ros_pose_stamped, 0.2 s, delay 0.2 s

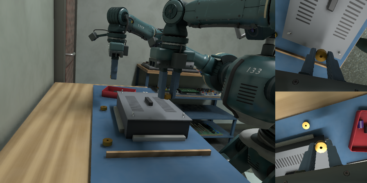R 567 -112 137, 0 -1 -100, -4 -100 1, 23. L 445 134 138, 0 0 -100, -99 -16 0, 24. Base. Camera 648 643 272, -22 -94 -24, -97 20 10
right_pose: {position: {x: 0.5674, y: -0.1120, z: 0.1367}, orientation: {x: 1.000, y: -0.022, z: 0.001, w: 0.004}}
right_gripper: {position: 0.0235}
left_pose: {position: {x: 0.4447, y: 0.1338, z: 0.1381}, orientation: {x: -0.763, y: 0.647, z: 0.000, w: 0.001}}
left_gripper: {position: 0.0235}
base: {forward: 0.0000, left: 0.0000, turn_left: 0.000}

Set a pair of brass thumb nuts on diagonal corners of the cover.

right_pose: {position: {x: 0.5333, y: -0.1020, z: 0.1378}, orientation: {x: 0.944, y: 0.331, z: -0.002, w: 0.005}}
right_gripper: {position: 0.0004}
left_pose: {position: {x: 0.3883, y: 0.1360, z: 0.1378}, orientation: {x: -0.769, y: 0.640, z: 0.005, w: -0.003}}
left_gripper: {position: 0.0003}
